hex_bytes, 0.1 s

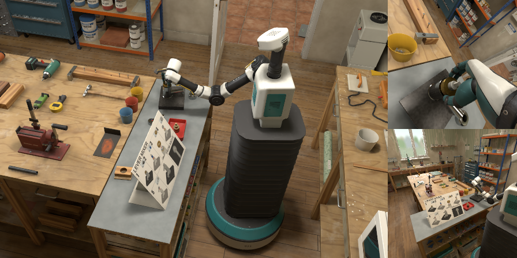R -133 1470 1826, 1 100 0, -38 0 92, 49, tips 14 14 124, 24 77 125, 6 77 125, -10 43 56, -22 41 51. Base. Camera 1607, 2 72 70, 100 -2 0

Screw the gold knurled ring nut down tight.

7F57F98007F08025726A980D8017FF80080080080080080080080081A7F67FE81D800800800
